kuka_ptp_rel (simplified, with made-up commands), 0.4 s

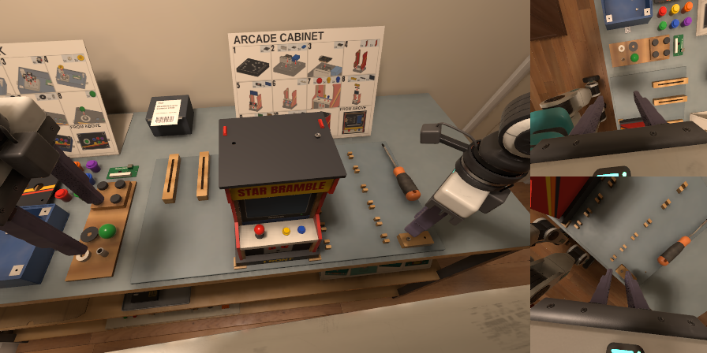R joints 113 86 -125 133 83 -80 13, 303 -343 103, 0 1 -100, 56 -83 -1, 30. L joints 134 57 -122 131 -69 81 154, 329 230 228, 0 0 -100, 100 -4 0, 70. Torso joints 386. Base. Head -8 54. Camera 142 -10 546, 58 -8 -81, -14 -99 0

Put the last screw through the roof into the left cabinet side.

R: PTP_REL {A1 -5.28, A2 1.12, A3 -2.98, A4 -1.90, A5 -5.98, A6 5.90, A7 -8.62}
